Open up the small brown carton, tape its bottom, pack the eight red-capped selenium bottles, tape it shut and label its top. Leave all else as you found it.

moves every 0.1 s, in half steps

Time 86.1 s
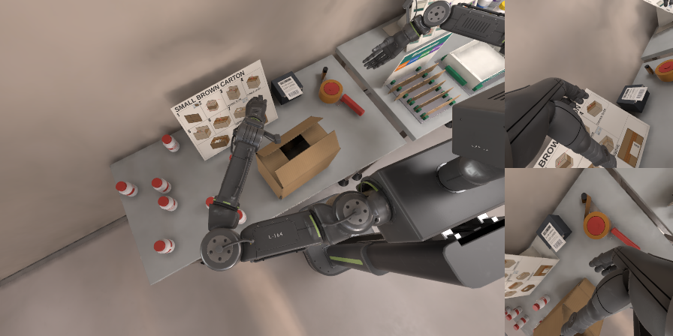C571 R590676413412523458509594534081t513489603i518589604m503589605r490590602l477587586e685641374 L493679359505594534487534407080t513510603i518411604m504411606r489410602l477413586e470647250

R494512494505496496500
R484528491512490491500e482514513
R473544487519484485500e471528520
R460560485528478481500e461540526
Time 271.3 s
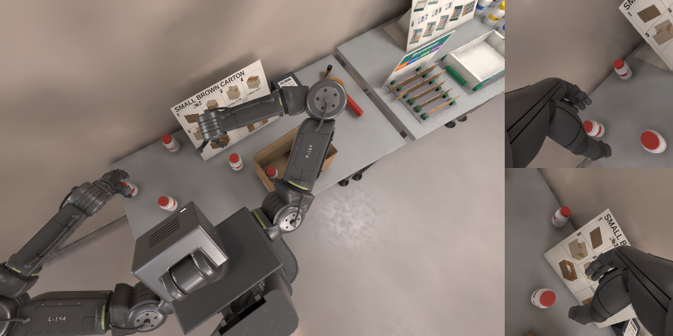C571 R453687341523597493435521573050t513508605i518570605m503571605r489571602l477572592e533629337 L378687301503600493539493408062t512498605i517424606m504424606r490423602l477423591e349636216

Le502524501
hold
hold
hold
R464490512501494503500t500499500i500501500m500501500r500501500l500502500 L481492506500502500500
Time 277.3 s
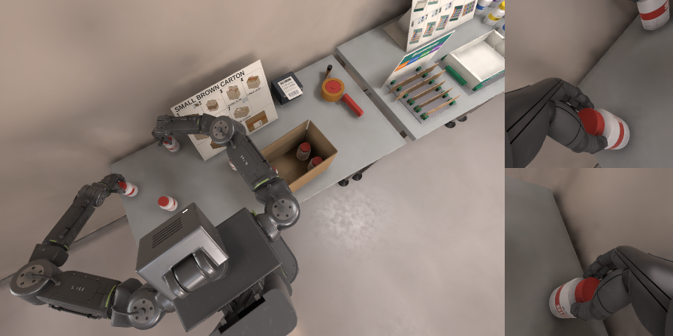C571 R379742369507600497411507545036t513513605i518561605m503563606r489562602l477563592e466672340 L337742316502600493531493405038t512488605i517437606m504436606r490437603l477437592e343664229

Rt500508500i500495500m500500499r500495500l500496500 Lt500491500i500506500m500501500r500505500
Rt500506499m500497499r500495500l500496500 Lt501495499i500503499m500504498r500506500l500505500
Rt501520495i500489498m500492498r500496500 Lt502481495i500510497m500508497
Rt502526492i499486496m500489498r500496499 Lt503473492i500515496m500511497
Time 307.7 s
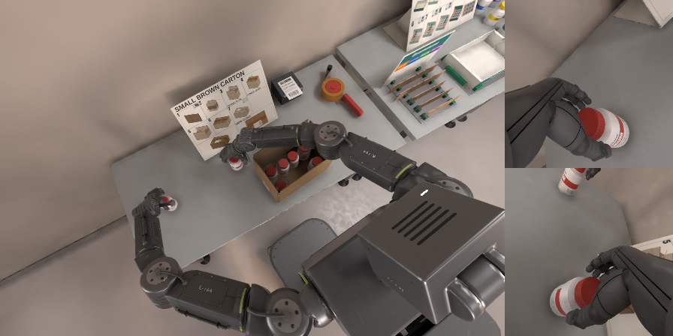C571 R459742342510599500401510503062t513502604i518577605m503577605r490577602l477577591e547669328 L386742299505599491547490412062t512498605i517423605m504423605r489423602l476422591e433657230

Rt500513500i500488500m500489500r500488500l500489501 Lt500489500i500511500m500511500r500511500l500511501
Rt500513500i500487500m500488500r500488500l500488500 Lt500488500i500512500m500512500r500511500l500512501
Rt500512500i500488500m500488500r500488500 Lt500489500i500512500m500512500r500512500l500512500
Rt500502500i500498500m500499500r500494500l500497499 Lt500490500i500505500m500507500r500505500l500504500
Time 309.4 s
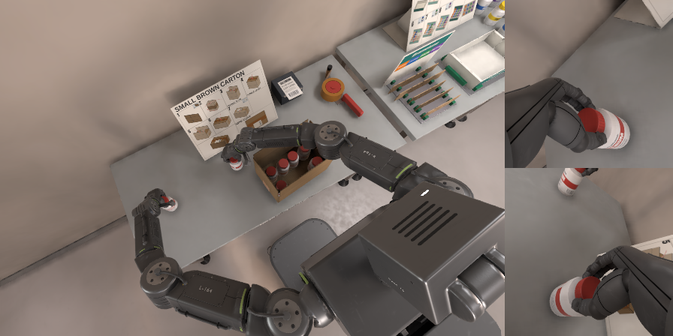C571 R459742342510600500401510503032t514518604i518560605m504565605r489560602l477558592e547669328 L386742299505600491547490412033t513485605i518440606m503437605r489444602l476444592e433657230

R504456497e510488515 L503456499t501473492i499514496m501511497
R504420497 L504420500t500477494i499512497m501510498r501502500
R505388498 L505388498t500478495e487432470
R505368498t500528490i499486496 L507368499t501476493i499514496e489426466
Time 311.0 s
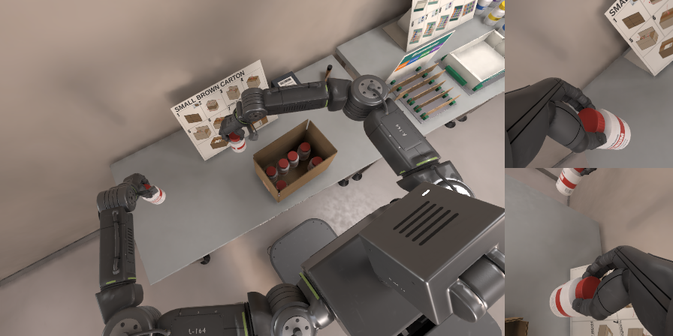C571 R469686342510599500401510503032t513518604i518560605m503565605r489560602l477558592e563640345 L396686297505599491547490412033t513484605i518440606m503437606r489444602l476444592e431631211

Lt500475493i499514496
Rt499525492i499487497 Lt500476493
Rt500529490i499486496m501488497r501495498 Li499513496
R509498500500502500500t500531488i499484495r501494498 L511496501
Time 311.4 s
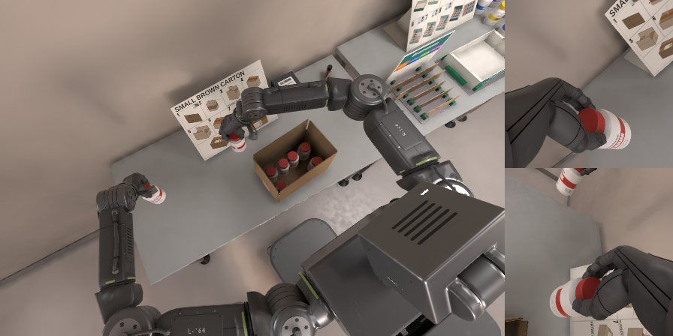C571 R469686342510599500401510503032t513518604i518559605m503565605r489560602l477558592e563640345 L396686297505599491547490412033t513485604i518440606m503437606r489444602l476444592e431631210

R540498510500508500500 L549498511t500474493i499514496
R577498522500516500500r501495499 L590498522498502499500t501471491i499516495m501511497e502488505
R610498533502522501500 L629496531t501470490r501504499e502482508
R628496536501524503500 L647494535e502480517
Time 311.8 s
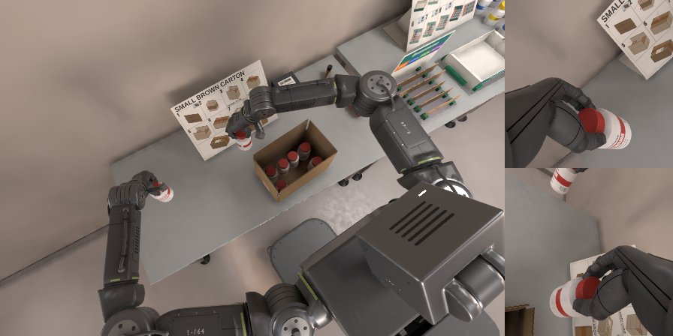C571 R474686343510599499401510508031t512518604i517559605m504565606r489560602l477558592e571640348 L403686299505599491547489412033t513485604i519440605m504437606r489444602l476444592e431630210

R635498537499526502500t501530489i500485495 L654496536498502499500i498516495e501482528
R633498536500526500500 L654498536498504499500e500480537
R630500537498526499500t501527490i500486496 L652500535e501480548
R630500537500526500500t501526492i499487497m500488497 L652500535499504497500e503474557
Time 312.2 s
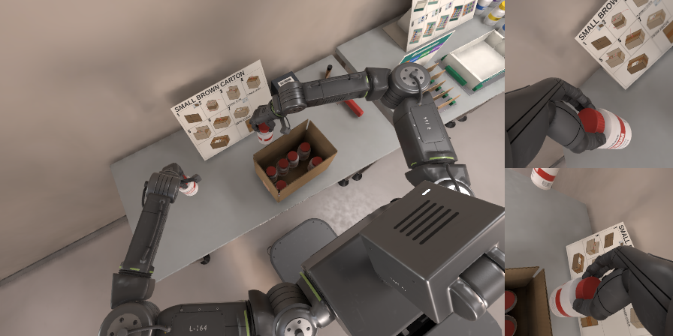C571 R497685350508600498403509523031t512518604i518559605m504565606r489560602l477558592e591639352 L429685305504599489546489412033t512484604i518440605m504437606r489444603l476444592e432627214

R632500538500526500500 L652498535t502471491
R633498536500528500500t501525492i499488497m500489497e625496488 L654498536499502497500
R635498537500528500500 L654496534498502499500
R633498536500528500500t500524492i499489497 L653498533496504498500t501472492
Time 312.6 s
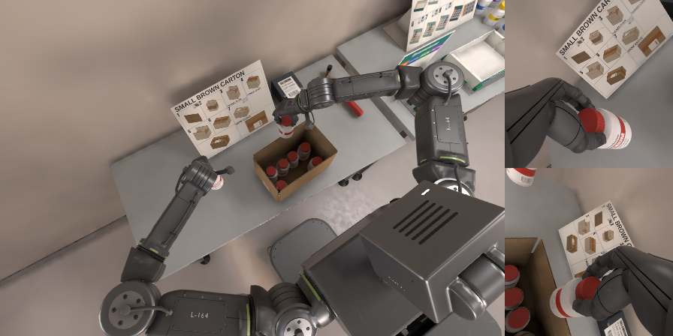C571 R516685355507600498407508536031t513518604i518559605m504565606r489560602l477558592e610639350 L452685311505599489544488411033t513485604i518440605m504437606r489444603l476444592e433623225

R632500538498526499500t501527491i499487496 L652498535e527470608
R630500537498526499500 L650500534e536472613
R630500537498526499500t501529490i499486496m500488497 L652500535499504497500t501473492i499515496e545472618
R631500535500526500500 L650500534e556474619
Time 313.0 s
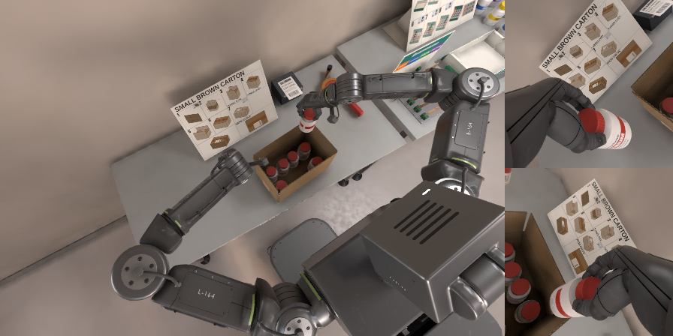C571 R536686361506600496413508549031t513518604i518559605m503564606r489560602l477558592e629640344 L475686316505599487543486411033t513485604i518440605m504437606r489444603l476444592e438618242

R631498535501526498500 L652498535
R631498535501526498500 L650498534498502499500
R629498534500528500500 L651498532498504499500e593468617
R628498536500528500500 L650498534e603468611
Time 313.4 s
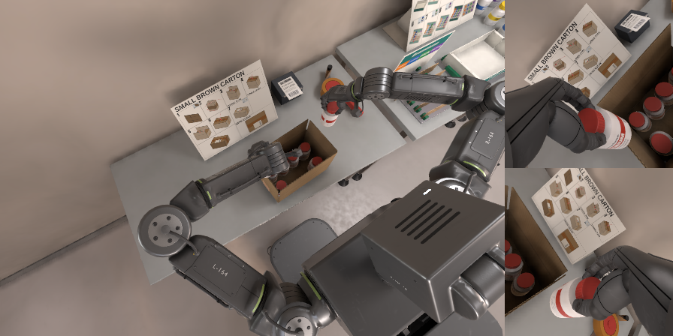C571 R556686367506600495421507560031t513518604i518559605m503564606r489560602l477558592e645641334 L498685321506599486542485410033t513485604i518440605m504437606r489444603l476444592e449615260

R628498536500528500500 L648500533499504497500e610474603
R623498533500524500500 L642498532e605490591
R590498522501518498500 L605498521
L561498508
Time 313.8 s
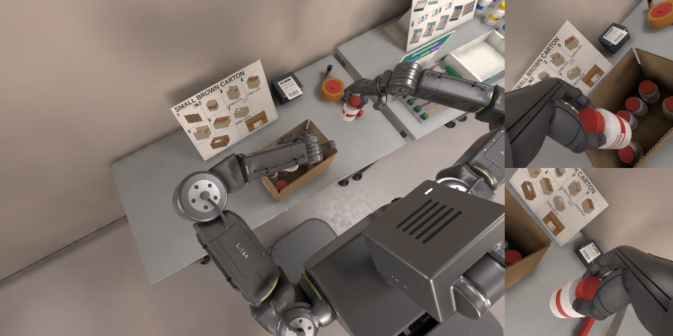C571 R575686372504600494429507570031t513518604i518559605m503564606r489560602l477558592e656642323 L520686326506599485540484410033t513485604i518440605m504437606r489444603l476444592e465611274

R520496502
hold
L499498497
hold
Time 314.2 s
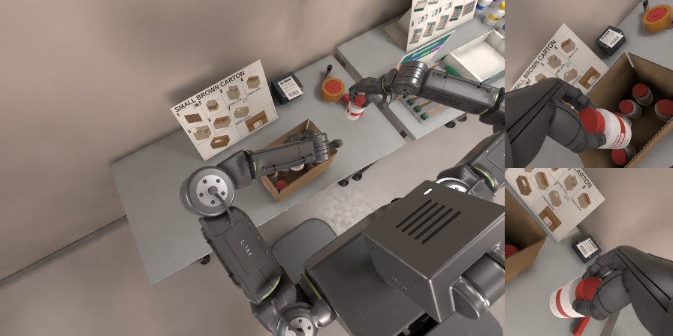C571 R577686372505600495431507572031t513518604i518559605m503564606r489560602l477558592e657642321 L522686327506599486540484410033t513485604i518440605m504437606r489444603l476444592e467611276

hold
hold
R497498496 L497500496
R496498495502500501500 L494500494
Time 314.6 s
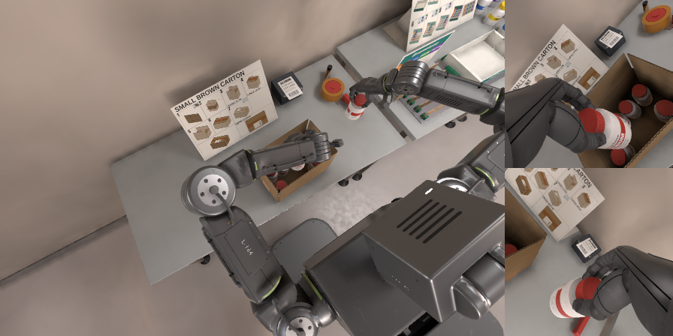C571 R577686372505600495431507572031t513518604i518559605m503564606r489560602l477558592e657642321 L523686327506599486540484410033t513485604i518440605m504437606r489444603l476444592e467611276

hold
R497498496
hold
hold
L497498496
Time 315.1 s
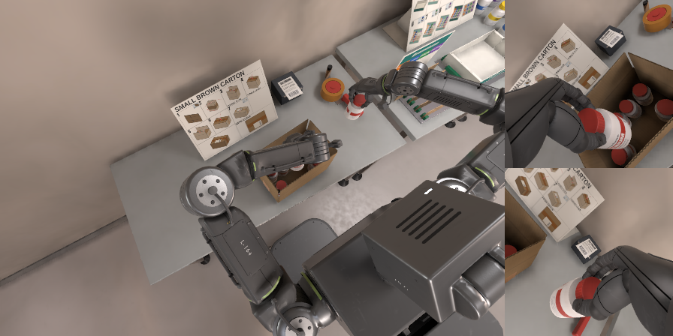C571 R577686372505600495431507572031t513518604i518559605m503564606r489560602l477558592e657642321 L522686327506599486540484410033t513485604i518440605m504437606r489444603l476444592e467612276

L496504495
L496536491
L497572489
L500602488e509556530
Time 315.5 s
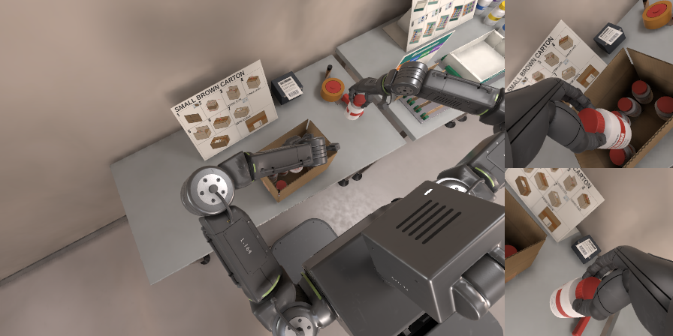C571 R577686372505600495431507572031t513518604i518559605m503564606r489560602l477558592e657642321 L522690326506599486540484410033t513485604i518440605m504437606r489444603l476444592e466614277

R499498497 L500616488e511564534
L502622488e514568533
L502624488
L502628488e510598528
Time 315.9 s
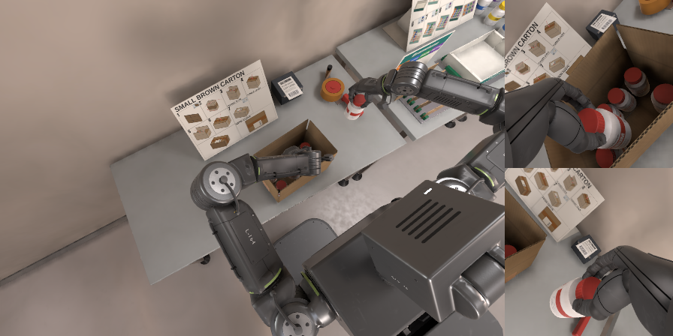C571 R577686372505600495431507572031t513518604i518559605m503564606r489560602l477558592e657642321 L522711325506599485540484410033t513485604i518440605m504437606r489444603l476444592e468624281

L500630491e500616521
Re499498502 L499634493e503626515
L498632495e501636503
L501606494e501608498
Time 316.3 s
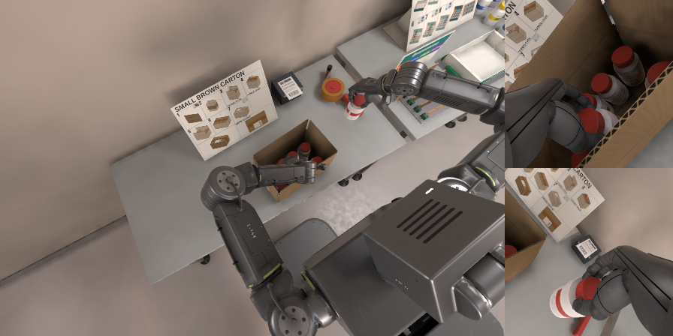C571 R577686372505600495431507572031t513518604i518559605m503564606r489560602l477558592e657641321 L522731325506599485540484410033t513485604i518440605m504437606r489444603l476444592e469642284

L500570496e500574496
L500544496
L499526497
L497518496
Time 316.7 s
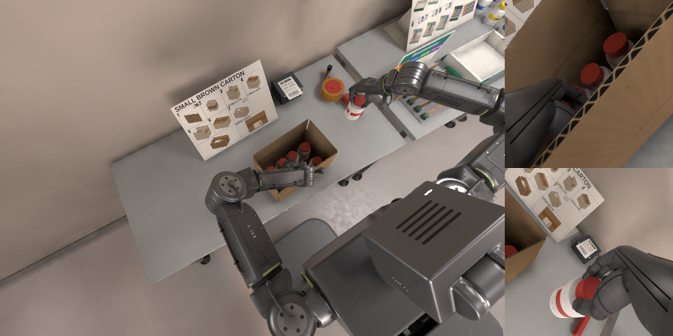C571 R577686372505600495431507572031t513518604i518559605m503564606r489560602l477558592e657642321 L522738324507599485540484410033t513485604i518440605m504437606r489444603l476444592e469651284

L497516496
hold
hold
Lt502473492m500510497
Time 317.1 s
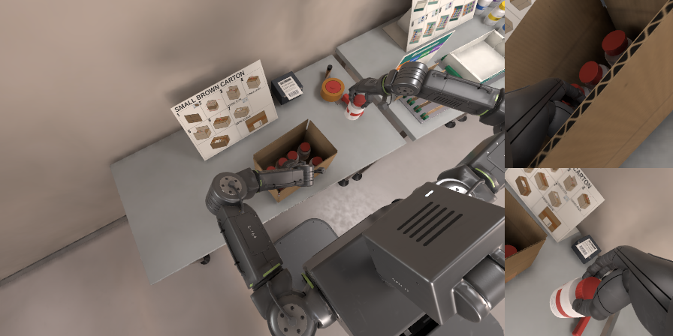C571 R577686372505600495431507572031t513518604i518559605m503564606r489560602l477558592e657642321 L522738324507598484540482410033t513485604i518440605m504437606r489444603l476444592e469651284

hold
Lt502479495i500511497m500507498
Lt500493499i500504499m500503499r500501500
Lt499500500i500499500m500499500r500499500l500499500
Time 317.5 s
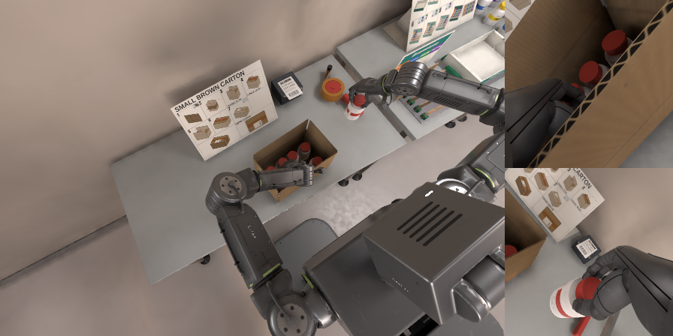C571 R577686372505600495431507572031t513518604i518559605m503564606r489560602l477558592e657642321 L522738324507598483540482410034t514485605i518440605m503437606r489445603l476444592e469651284

Lt499501500m500498500r500498500l500498500
Lt499501500i500498500m500498500r500497500l500497500
Lt499502500i500498500m501497500r500497500l500497500
Lt499505500i500494500m501494500r500493500l500493500
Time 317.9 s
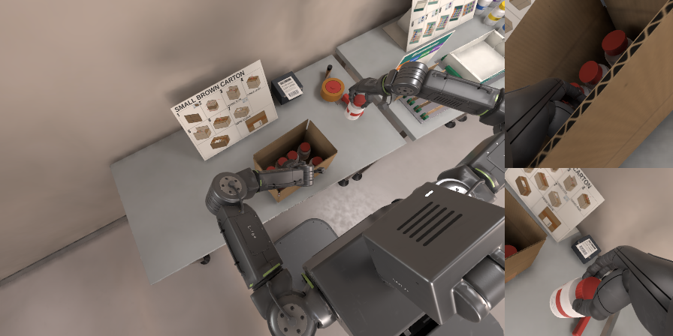C571 R577686372505600495431507572031t513518604i518559605m503564606r489560602l477558592e657642321 L522738324507598483540482410040t513488605i518437606m504434606r489441603l476441592e469651284

Lt500507500i500492500m500490500r500487499l500488500
Lt500504500m499491499r500489499l501490500
Lt500501500m499493499
Ll501496500
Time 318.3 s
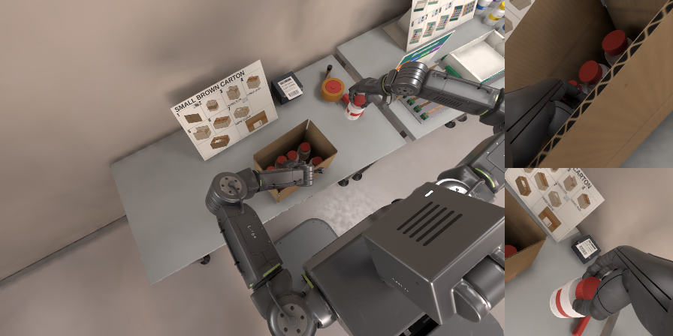C571 R577686372505600495431507572031t513518604i518559605m503564606r489560602l477558592e657642321 L522738324507598483540482410053t513493605i518430606m503425605r489429602l477430592e469651284

Lt500499500m500501500
Lm500503500
Lm500504500
Lt500499500
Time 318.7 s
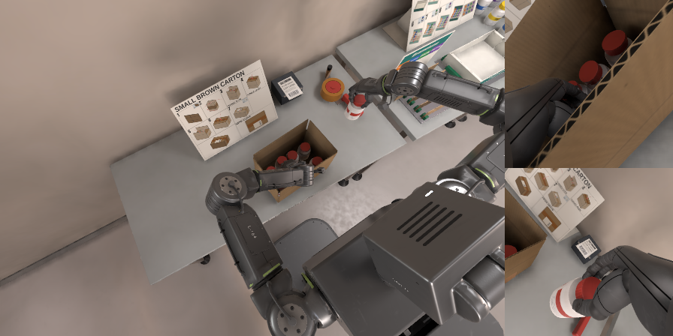C571 R577686372505600495431507572031t513518604i518559605m503564606r489560602l477558592e657642321 L522738324507598483540482410051t513492605i518430606m503428605r489429602l477427592e469651284

hold
hold
hold
L498482499
L498452499t500504500i500496500m500496500r500497500l500497499
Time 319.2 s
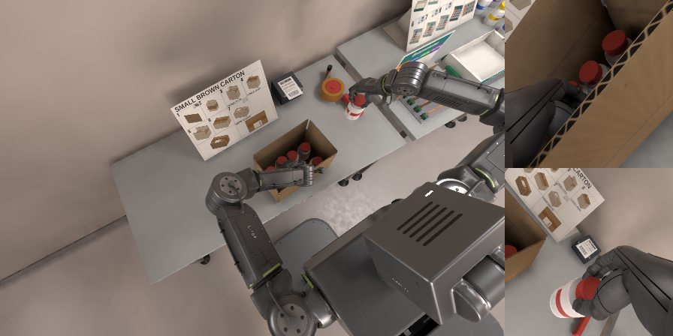C571 R577686372505600495431507572031t513518604i518559605m503564606r489560602l477558592e657642321 L522738324507598483540482410050t513492605i518430606m503428605r489429602l477427592e469651284

L495414497t500506500i500494500m500493500r500494500l500495499e482440495
Re500498500 L490386492
L480372487m500498500l500497499
L468370480502500501500m500501500
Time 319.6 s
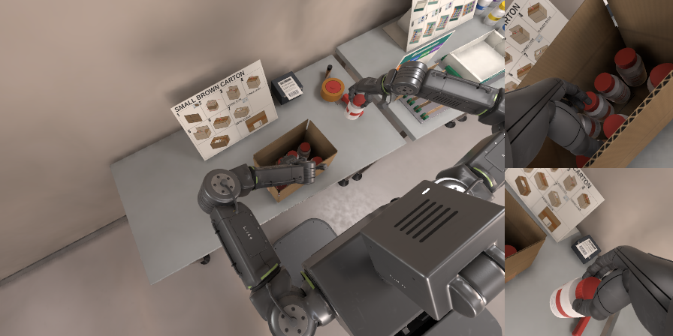C571 R577686373505600495431507572031t513518604i518559605m503564606r489560602l477558592e657642321 L521724324507599486540484410062t512497605i518424606m503422605r489423602l477423591e465641282

L451378473
R493498492 L436386467504500502500e447402439
R468498471498500499500 L420400459e444400426
R439498444497500496500t502528490i500487496m501488496r501494498 L408412452503500504500e439408412
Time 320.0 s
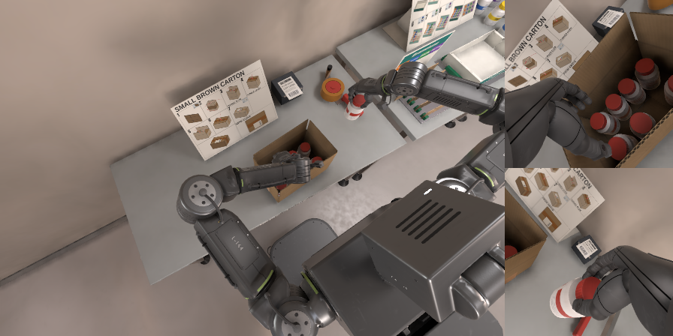C571 R576686372505600495431507572031t513518604i518559605m503564606r489560602l477558592e656642322 L514708321506599487540486410062t513498605i518424606m503423605r489423602l477422590e457627274

R417498423497500496500 L398426444503500504500e431430396
R405498412497500496500 L391440441504500502500e427450383
R399498409497500496500t501529490i499486496 L385456439504500502500e421480373
R398498408495500497500t500530489m500488496 L382466440504500502500e425500366
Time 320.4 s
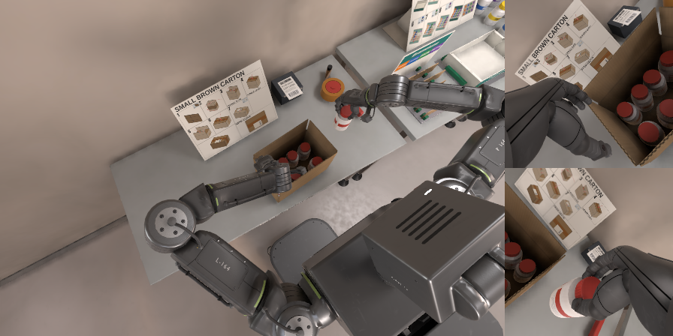C571 R563686360507600493431510572031t514518604i518559605m504564605r490559602l477558592e650641329 L496696313505599490541489409062t513498605i518424606m503423605r489423602l477422590e446618258

R399498406 L379478438504500502500e432512358
R399498406495500497500e396486573 L380488437503500504500e441514354
R399496406e382470570 L380496437505500503500e454528354
R399496406497500496500e369450565 L387502440e461538358
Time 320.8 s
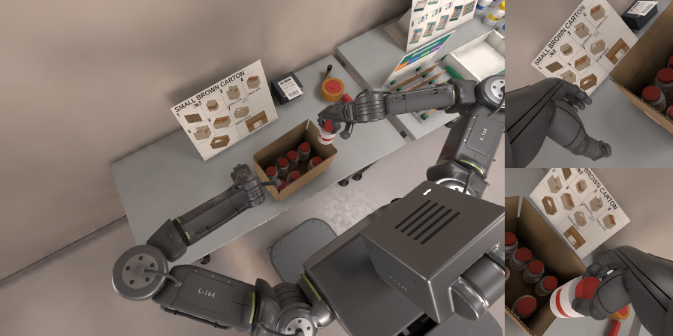C571 R547686347508599491431512572031t514518604i518559605m503564605r490559602l477558592e635639341 L478694304504600492541491409062t513498605i518424606m503423605r489423602l477422590e435620236

R399498406497500496500e354430555 L416504454504500502500
R405504412496500495500e356428542 L450504470
R433536434e391460529
R467572459
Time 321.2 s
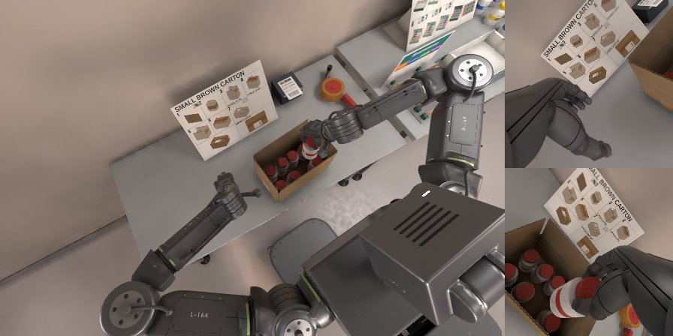C571 R532687333511599489432515571031t514518604i518559605m503564605r490559602l477558592e614630349 L467694299503600494540493409062t513498605i518424606m503423605r489423602l477422590e432625222

R494602481
R507616488
R511622492
R509624491e485570506 Le499500502
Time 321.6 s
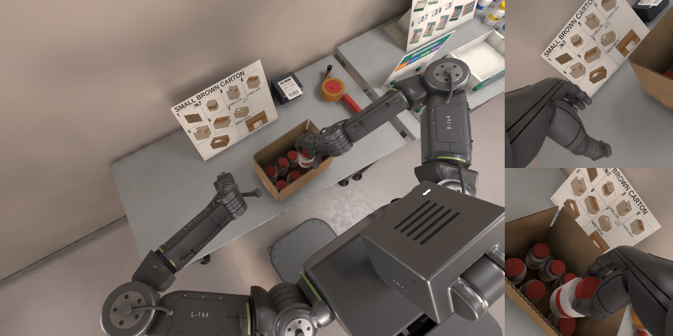C571 R531703331511599488432516571031t514518604i518559605m503564605r490559602l477558592e609637351 L467694299503600494541493409062t513498605i518424606m503423605r489423602l477422590e432625222

R507630492e480572503
R505634496e479576500
R504636497e480578498
R504632497e476578494
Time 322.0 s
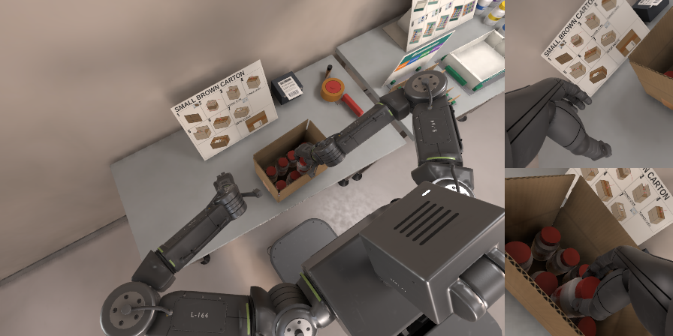C571 R531723330511599488432516571031t514518604i518559605m503564605r490559602l477558592e606648351 L467695299503600494541493409062t513498605i518424606m503423605r489423602l477422590e432625222

R505604498e485560494
R504572497e485542494
R503544499t499530489
R503530499
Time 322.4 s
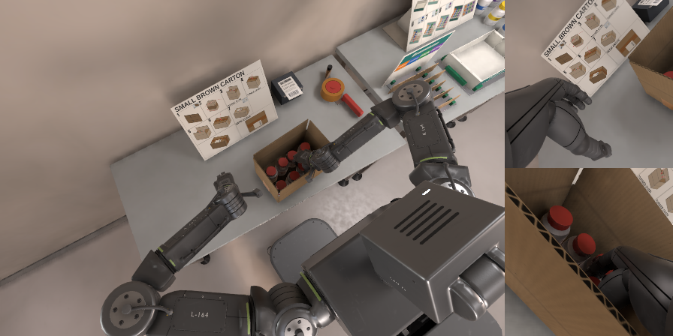C571 R531736330511599488432516571031t514518604i518559605m503564605r490559602l477558592e603656350 L467694299503600494541493409062t513498605i518424606m503423605r489423602l477422590e432625222

hold
hold
R501512498
hold
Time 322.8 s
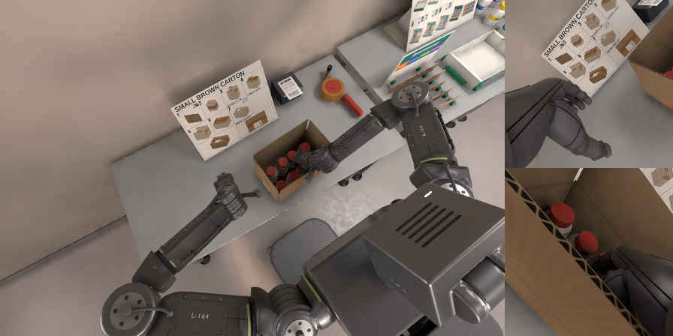C571 R532738330512598488432517571031t513518604i518559605m503564605r490559602l477558592e603656350 L467694299503600494541493409062t513498605i518424606m503423605r489423602l477422590e432625222

hold
hold
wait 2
L499500502
hold
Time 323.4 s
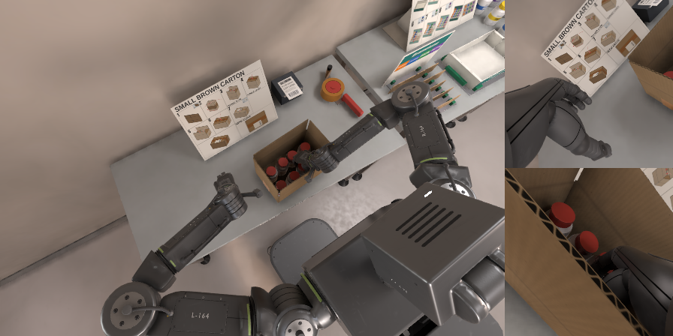C571 R531738330512598487432518571031t513518604i518559605m503564605r490559602l477558592e603656350 L467694299503600494541493409062t513498605i518424606m503423605r489423602l477422590e432625222

hold
hold
hold
Rt499515496i499493498m501494498r500498499
Rt500501500i500499500m500499500r500499500
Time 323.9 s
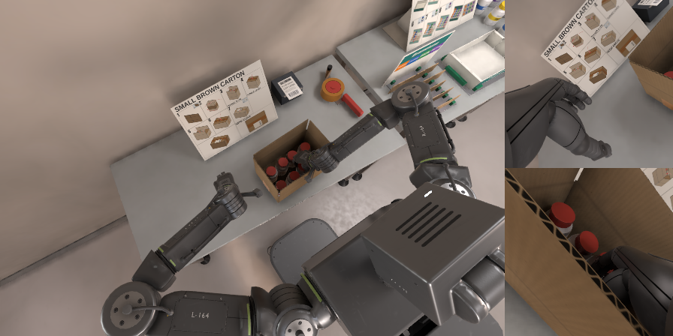C571 R531738330512598487432518571032t513517604i518559605m503565605r489560602l477558592e603656350 L467695299503600494541493409062t513498605i518424606m503423605r489423602l477422590e432625222

Rt500499500i500501500m500501500r500501500l500501500
Rt500499500i500502500m500502500r500502500l500502500
Rt500499500i500502500m500503500r500503500l500503500
Rt500498500i500503500m500503500r500503500l500504500
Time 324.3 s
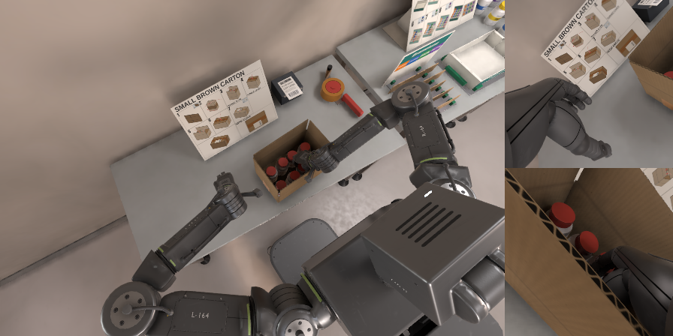C571 R531738330512598487432518571037t513515604i518562605m503567605r489562602l477561592e603656350 L467695299503600494541493409062t513498605i518424606m503423605r489423602l477422590e432625222

Rt500491500i500508500m500508500r500509500l500512500
Rt500493500i500508500m500507500l500511500
hold
hold
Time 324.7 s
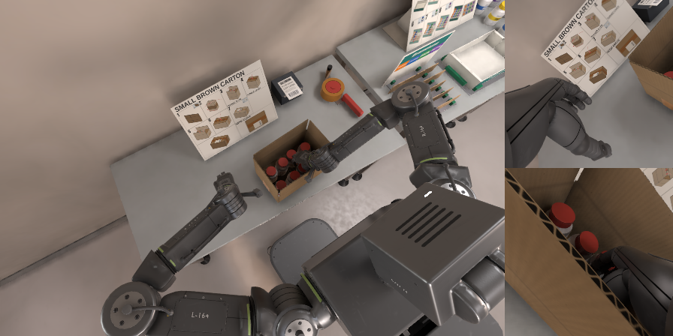C571 R531738330512598487432518571051t513508604i518569605m503574605r489570602l477572592e603656350 L467695299503600494541493409062t513498605i518424606m503423605r489423602l477422590e432625222

hold
Rt499500500
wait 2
R503482499t500501500
R502452501
R499418502
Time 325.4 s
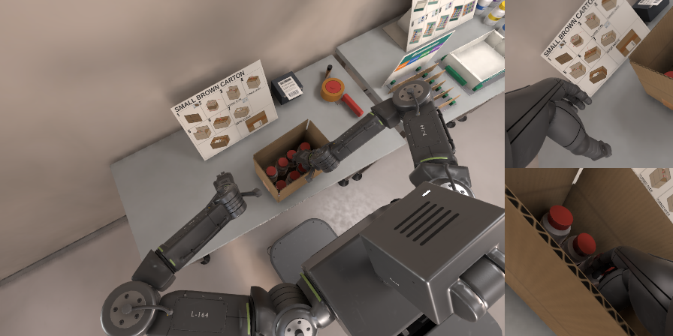C571 R531735330511599488432517571052t512508604i518570605m503574605r489571602l477572592e603656350 L466695299503600494541493409062t513498605i518424606m503423605r489423602l477422590e432625222

R499394502e519440506
R497382501m500498500e515428506
R496380503m500497500 L502498496
R494380503m500496500
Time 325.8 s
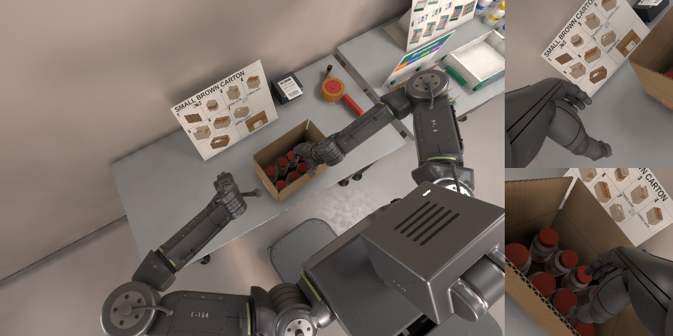C571 R531717331510599489432515571050t512508604i518570605m503572605r489571602l477572592e606646351 L467694299503600494541493409062t513498605i518424606m503423605r489423602l477422590e432625222

R494386503
R497414501
hold
R501478498
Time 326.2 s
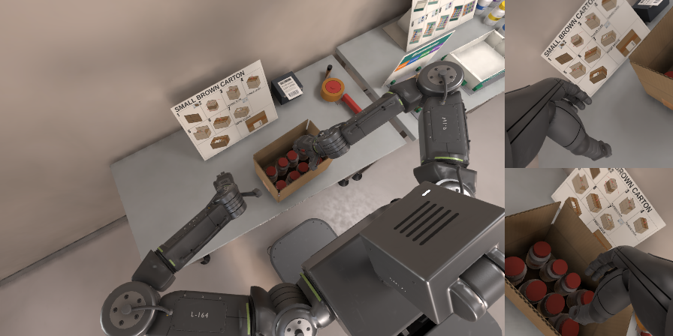C571 R530705332511599489432516571049t512508604i518570605m503570605r489571602l477572592e608638351 L467695299503600494541493409062t513498605i518424606m503423605r489423602l477422590e432625222

R501492498
hold
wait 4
R502500501
hold
